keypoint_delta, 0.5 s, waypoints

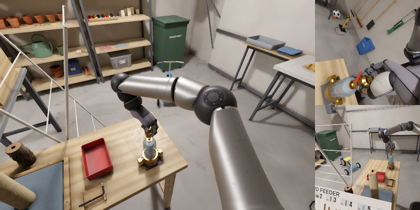R -33 432 349, 0 100 0, 79 0 -62, 18, tips 13 23 104, 20 54 105, 4 54 105, -8 36 47. Base. Camera 652, 0 66 75, 100 0 0

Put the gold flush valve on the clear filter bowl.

R500508500514501489490500508t502524491i498489496m501488495r500500500 B500500500
